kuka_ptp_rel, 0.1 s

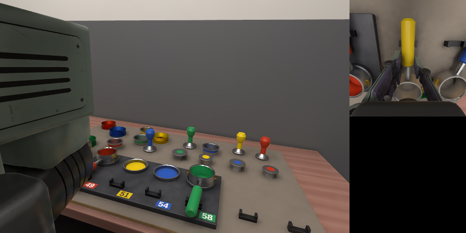R joints -106 103 78 126 71 97 -23, 487 244 51, -10 0 -100, -1 100 0, 23. Torso joints 570. Base. Camera 78 -225 336, 92 27 -27, 30 -95 6

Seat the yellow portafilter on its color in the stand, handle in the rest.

PTP_REL {A1 0.44, A2 1.41, A3 -2.38, A4 0.63, A5 -2.74, A6 0.61, A7 -1.82}
GRIP(13.1)
